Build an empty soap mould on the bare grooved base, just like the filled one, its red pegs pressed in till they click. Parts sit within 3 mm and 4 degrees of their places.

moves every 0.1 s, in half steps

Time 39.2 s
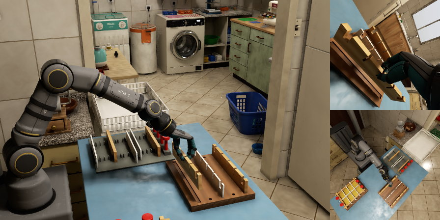C523 R516660520512597478595495530008t513528605i520549605m505549606e421576498

R502552495
hold
hold
hold
hold
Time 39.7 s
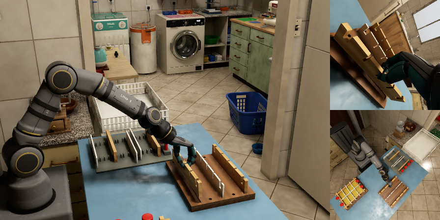C523 R516665520512597478595495529008t513528605i520549605m505549606e423578501

hold
hold
R498500501
hold
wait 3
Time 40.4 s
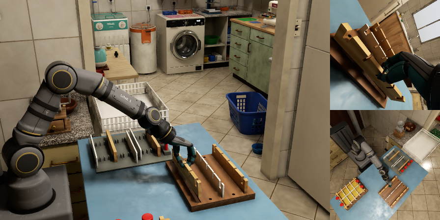C523 R516665520512597478595495529008t513528605i520549605m505549606e423578501

R507502501496498509500
R513506502492496520500
R516510505487496527500
R516512505488496529500
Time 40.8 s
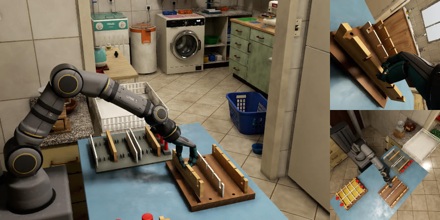C523 R518667520502596473595507531008t513528605i520549605m505549606e427580499

R510510506492500520500
R505506502497508511500
R502504499499512503500
R501504497500514500500
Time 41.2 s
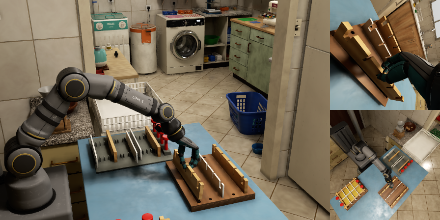C523 R518668521494595470595514527008t513528605i520549605m505549606e432583499

R499504498503508496500
R497504499503502492500
R492504497506494486500
R489508497509492482500
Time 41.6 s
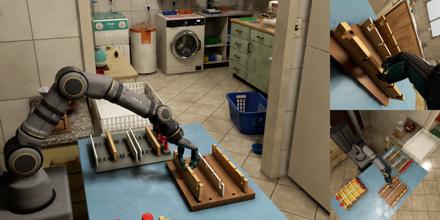C523 R518669521499596473596509526008t513528605i520549605m505549606e430583500

R488510495513494482500
R489510497515496485500
R494506497
hold
